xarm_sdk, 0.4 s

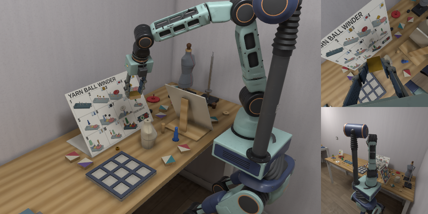R 446 274 290, 35 -14 -92, -37 -93 0, 47. Base. Camera -394 1052 832, 58 -66 -48, -74 -67 3
arm.set_servo_cartesian([446.3, 274.0, 290.3, 179.8, -22.4, -21.6])
arm.set_gripper_position(287)
base.move(0.0, 0.0, 0.0)

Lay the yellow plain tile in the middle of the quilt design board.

arm.set_servo_cartesian([394.9, 355.0, 260.9, 180.4, -21.9, -14.4])
arm.set_gripper_position(227)
base.move(0.0, -0.2, 0.0)
